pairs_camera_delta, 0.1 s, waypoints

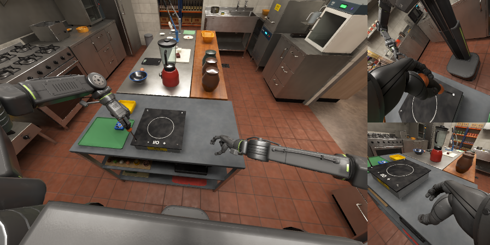R 152 125 601, -52 59 62, -15 -78 61, 44, tips 12 11 104, 20 67 105, 5 68 105, -8 34 55, -18 33 50. L -287 7 587, 1 62 78, -81 -46 37, 24, tips 13 -20 104, 20 -55 105, 4 -58 105, -9 -36 47, -18 -35 43. Base. Head 6 51. Camera 721, 0 -62 -78

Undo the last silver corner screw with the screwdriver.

R: position x=+0 y=+1 z=-1 rotation rx=+0.2 ry=+0.2 rz=+0.0 grip=+1 thumb thumb_x=+0 thumb_y=+0 thumb_z=+0 index index_x=+0 index_y=+0 index_z=+0 middle middle_x=+0 middle_y=+0 middle_z=+0 ring ring_x=+0 ring_y=+0 ring_z=+0 little little_x=+0 little_y=+0 little_z=+0 | L: position x=-1 y=-1 z=-1 rotation rx=+0.2 ry=+1.8 rz=+2.9 grip=-14 thumb thumb_x=+0 thumb_y=-19 thumb_z=-5 index index_x=-1 index_y=+7 index_z=-2 middle middle_x=+0 middle_y=+12 middle_z=-5 ring ring_x=+1 ring_y=+2 ring_z=+0 little little_x=+1 little_y=+1 little_z=+1 | base forward=+0 left=+0 turn_left=+0.0
